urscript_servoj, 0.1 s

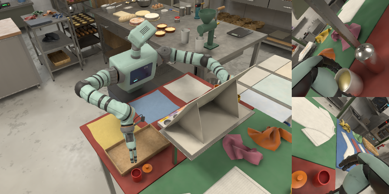R joints 121 80 -107 82 -119 73 -139, 652 -411 989, 0 0 -100, 87 -50 0, 66, tips 13 1 105, 18 79 105, 4 79 105. L joints 82 59 -56 72 92 -69 36, 707 262 884, 0 1 -100, -97 26 0, 64, tips 13 -2 105, 18 -78 106, 4 -79 105. Torso joints 153. Base. Camera 1230 -691 1828, -66 43 -62, 59 80 -7
servoj([2.1080, 1.4011, -1.8612, 1.4376, -2.0794, 1.2746, -2.4284]) # right
rq_move(47) # right
set_thumb([0.013, 0.001, 0.105]) # right
set_index([0.018, 0.079, 0.105]) # right
set_middle([0.004, 0.079, 0.105]) # right
servoj([1.4318, 1.0218, -0.9770, 1.2494, 1.5988, -1.2035, 0.6242]) # left
rq_move(51) # left
set_thumb([0.013, -0.002, 0.105]) # left
set_index([0.018, -0.078, 0.106]) # left
set_middle([0.004, -0.079, 0.105]) # left
set_torso([0.153])
set_base([0.000, 0.000, 0.0000])

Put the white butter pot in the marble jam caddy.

set_thumb([0.013, 0.001, 0.104]) # right
set_middle([0.004, 0.078, 0.105]) # right
servoj([1.4325, 1.0200, -0.9791, 1.2575, 1.5945, -1.2053, 0.6375]) # left
rq_move(47) # left
set_thumb([0.013, 0.000, 0.105]) # left
set_middle([0.004, -0.078, 0.105]) # left
set_base([0.000, 0.000, 0.0003])
